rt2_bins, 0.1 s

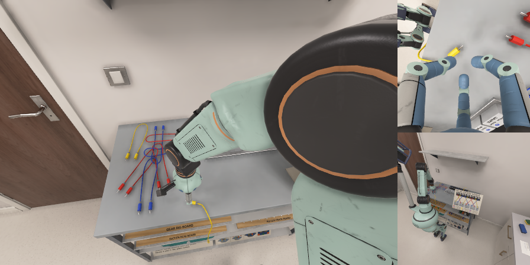R 316 212 929, 1 0 -100, 100 3 1, 28, tips 0 -22 146, 19 11 147, -19 11 147. Base. Camera 52 202 1523, 67 -7 -74, -10 -99 0

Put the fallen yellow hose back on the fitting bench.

0 125 125 124 129 128 109 204 128 128 128 128 128 128 128 128 128 128 128 128
